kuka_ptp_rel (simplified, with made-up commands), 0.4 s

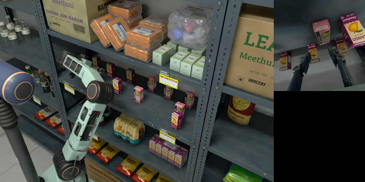R joints 26 34 98 100 95 -74 -98, 548 288 1222, 78 4 -63, -5 100 1, 60. Torso joints 318. Base. Camera -366 -681 2021, 65 48 -59, 59 -81 -1

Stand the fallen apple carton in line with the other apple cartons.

PTP_REL {A1 -6.32, A2 0.82, A3 -5.91, A4 2.01, A5 -1.78, A6 0.63, A7 5.30}
